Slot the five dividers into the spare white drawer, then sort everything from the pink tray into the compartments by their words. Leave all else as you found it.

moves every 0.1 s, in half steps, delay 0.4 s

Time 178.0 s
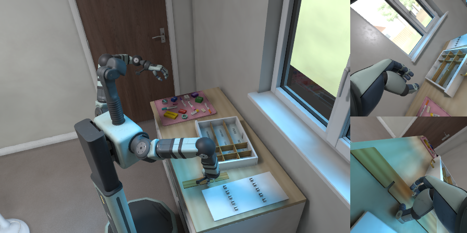C537 R520820511500600500479500598028t513511591i513568591m505536562r492534555e517707464 L464715636542590488412544516020t513477605i518444606m504444605r490444602e392662600

R497492498m500500497r500500498
R497486498
R496478500m500500497r500500498
R497470498
R499464495e486472492
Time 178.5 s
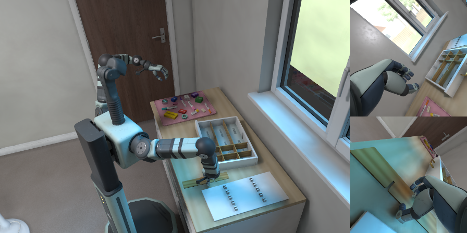C537 R520819511500600500479500598028t513511591i513567591m505536558r492534552e517706464 L464715636542590488412544516020t513477605i518444606m504444605r490444602e392662600

R505464491t500504499m500501499r500501498e486474492
R514466488500498500500e487474495
R530476481e491486495
R548490475500498500500e499502495
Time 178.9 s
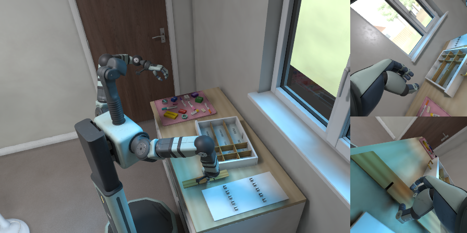C537 R520814510499600500479500598028t513511591i513567591m505537555r492534550e514701462 L464715636542590488412544517020t513477605i518444606m504444605r490444602e392662600

R556498473500496500500e505514496
R557500471
R555500470500498500500
R555500470500496500500
